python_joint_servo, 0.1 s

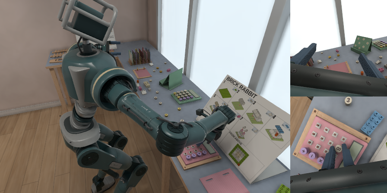R joints 42 85 -54 95 -74 85 -110, 347 -439 46, -16 34 -93, 90 44 0, 18. L joints -12 29 60 122 -80 71 -61, 375 441 254, 91 -41 -7, -41 -83 -37, 110. Torso joints 309. Base. Camera -182 -839 715, 43 72 -55, 85 -53 -3
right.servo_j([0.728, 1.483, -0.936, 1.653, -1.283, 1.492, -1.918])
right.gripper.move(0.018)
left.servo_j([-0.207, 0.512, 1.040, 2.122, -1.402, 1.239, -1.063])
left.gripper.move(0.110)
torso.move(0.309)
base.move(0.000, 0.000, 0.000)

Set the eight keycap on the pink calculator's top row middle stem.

right.servo_j([0.722, 1.478, -0.940, 1.649, -1.287, 1.483, -1.922])
right.gripper.move(0.013)
